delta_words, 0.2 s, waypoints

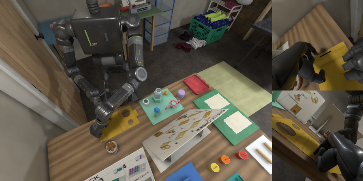R -226 820 346, 30 81 -51, 50 -58 -64, 0, tips 21 44 80, 17 46 124, 6 43 75, -10 40 67, -22 38 60. L -252 773 249, 15 98 9, 83 -17 52, 35, tips 18 -14 116, 17 -83 120, 5 -45 90, -10 -40 66, -21 -39 60. Base. Camera 830, -3 81 58, 100 4 0

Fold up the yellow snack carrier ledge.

R left 2 down 7 tipleft 1t500500500i500498499m500500501r500500500l500500500 L right 0 tipaway 0 open 61t497526507i507477505m501438535r500500499l501501500 B500500500
